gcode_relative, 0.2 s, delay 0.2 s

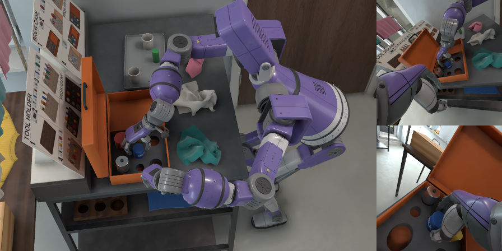R 603 127 845, -1 0 -100, 100 5 0, 49, tips 15 15 124, 24 78 125, 7 79 125, -10 40 66. L 538 374 982, 0 0 -100, -50 87 0, 32, tips 15 -23 124, 21 -70 126, 4 -70 125, -12 -70 122. Base. Camera 523 1233 2507, -6 -58 -81, -99 12 -2

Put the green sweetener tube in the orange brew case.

T1 G91 G1 X-1.0 Y-1.2 Z21.9 A0.0 B0.0 C0.0 S49.0
T2 G91 G1 X0.0 Y0.0 Z0.0 A0.0 B0.0 C0.0 S31.5
